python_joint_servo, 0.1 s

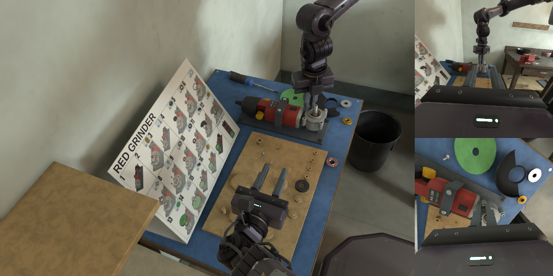R joints 75 50 -101 103 -70 -14 21, 421 -217 85, 0 0 -100, -86 -52 0, 9. L joints 51 69 -95 95 4 64 -131, 411 149 213, 0 -100 0, -100 0 0, 30. Torso joints 848. Base. Camera 268 613 898, 36 -55 -75, -90 -43 -12
right.servo_j([1.309, 0.870, -1.764, 1.799, -1.222, -0.251, 0.358])
right.gripper.move(0.009)
left.servo_j([0.883, 1.200, -1.651, 1.659, 0.064, 1.114, -2.279])
left.gripper.move(0.030)
torso.move(0.848)
base.move(0.000, 0.000, 0.000)

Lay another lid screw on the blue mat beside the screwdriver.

right.servo_j([1.324, 0.869, -1.786, 1.801, -1.212, -0.245, 0.135])
